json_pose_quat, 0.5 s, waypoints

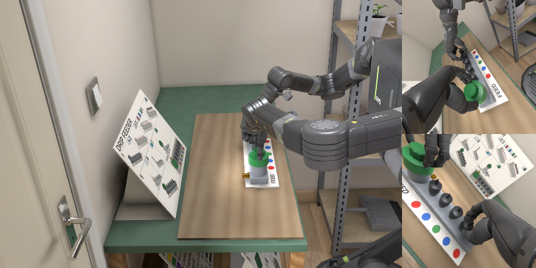R 427 -260 82, 0 0 -100, 96 29 0, 23, tips 15 27 124, 24 63 126, 6 65 125, -10 43 56, -22 42 51. L 436 -56 127, 0 1 -100, 2 100 1, 52, tips 15 -14 124, 24 -80 126, 7 -82 125, -10 -40 62, -22 -40 57. Base. Camera 565 1095 843, 4 -87 -49, -100 -1 -7
{"right": {"position": [0.427, -0.260, 0.082], "rotation": [0.001, -0.595, -0.804, -0.001], "gripper": 0.023, "thumb": [0.015, 0.027, 0.124], "index": [0.024, 0.063, 0.126], "middle": [0.006, 0.065, 0.125], "ring": [-0.010, 0.043, 0.056], "little": [-0.022, 0.042, 0.051]}, "left": {"position": [0.436, -0.056, 0.127], "rotation": [0.001, 0.008, 1.000, 0.004], "gripper": 0.052, "thumb": [0.015, -0.014, 0.124], "index": [0.024, -0.080, 0.126], "middle": [0.007, -0.082, 0.125], "ring": [-0.010, -0.040, 0.062], "little": [-0.022, -0.040, 0.057]}, "base": [0.000, 0.000, 0.000]}

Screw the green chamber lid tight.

{"right": {"position": [0.427, -0.261, 0.083], "rotation": [0.001, -0.594, -0.804, 0.000], "gripper": 0.008, "thumb": [0.015, 0.054, 0.114], "index": [0.021, 0.048, 0.120], "middle": [0.006, 0.052, 0.119], "ring": [-0.011, 0.043, 0.056], "little": [-0.021, 0.042, 0.051]}, "left": {"position": [0.434, -0.057, 0.127], "rotation": [-0.001, -0.350, 0.937, 0.003], "gripper": 0.050, "thumb": [0.015, -0.015, 0.124], "middle": [0.007, -0.080, 0.125], "ring": [-0.010, -0.040, 0.066], "little": [-0.022, -0.040, 0.059]}, "base": [0.000, 0.000, 0.001]}
